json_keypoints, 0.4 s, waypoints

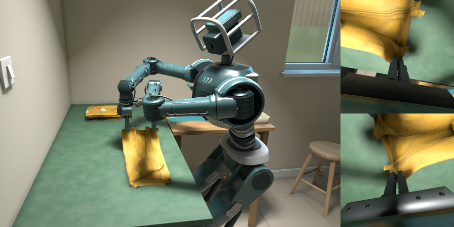R 435 -168 90, -1 0 -100, 0 100 0, 7. L 304 -174 88, 0 -1 -100, 2 -100 1, 4. Base. Camera 467 1126 616, -17 -93 -33, -98 17 3
{"right": {"points": [436.1, -167.6, 210.1, 435.3, -181.8, 90.2, 435.1, -154.6, 90.1]}, "left": {"points": [304.4, -172.5, 208.2, 304.6, -185.8, 88.4, 304.3, -161.8, 88.1]}, "base": [0.0, 0.0, 0.000]}

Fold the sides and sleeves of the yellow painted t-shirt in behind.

{"right": {"points": [436.0, -146.1, 235.3, 435.1, -159.4, 115.3, 435.0, -133.7, 115.2]}, "left": {"points": [304.7, -152.1, 232.7, 304.5, -162.6, 112.7, 304.2, -142.6, 112.6]}, "base": [-0.2, 0.1, 0.000]}
